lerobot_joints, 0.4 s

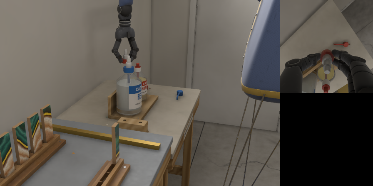R joints 113 34 -126 97 -66 15 -80, 815 -243 206, 1 -1 -100, -63 -78 0, 31, tips 0 -27 176, 15 25 178, -15 26 178. Torso joints 676. Base. Camera 75 1331 667, 36 -86 -36, -92 -38 0
{"j1.pos": 112.6, "j2.pos": 33.8, "j3.pos": -125.7, "j4.pos": 97.4, "j5.pos": -65.5, "j6.pos": 14.6, "j7.pos": -80.2, "grip.pos": 20, "thumb_x.pos": 0.0, "thumb_y.pos": -27.2, "thumb_z.pos": 176.0, "index_x.pos": 15.2, "index_y.pos": 25.5, "index_z.pos": 177.9, "middle_x.pos": -15.2, "middle_y.pos": 26.3, "middle_z.pos": 177.6, "t1.pos": 676.2, "forward.pos": 0.0, "left.pos": 0.0, "turn_left.pos": 0.0}

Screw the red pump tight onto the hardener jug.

{"j1.pos": 119.4, "j2.pos": 32.1, "j3.pos": -126.5, "j4.pos": 107.8, "j5.pos": -64.4, "j6.pos": 17.5, "j7.pos": -109.5, "grip.pos": 11, "thumb_x.pos": 0.0, "thumb_y.pos": -10.3, "thumb_z.pos": 170.6, "index_x.pos": 15.2, "index_y.pos": 11.9, "index_z.pos": 173.9, "middle_x.pos": -15.2, "middle_y.pos": 13.6, "middle_z.pos": 173.6, "t1.pos": 676.1, "forward.pos": 0.0, "left.pos": 0.0, "turn_left.pos": 0.0}
